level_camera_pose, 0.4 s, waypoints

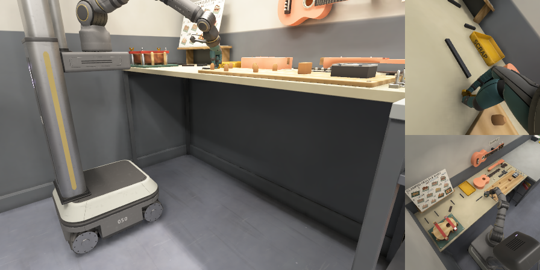R 64 65 1161, 0 100 0, 54 0 84, 4, tips 13 27 104, 13 49 105, 6 38 53. Base. Camera 877, 0 32 95, 100 1 0
R516516540500600500554500584004t500500500i500500500m500500500 B500500500

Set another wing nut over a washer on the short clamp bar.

R516513540500600500554500584000t501513496i502487495m500500499
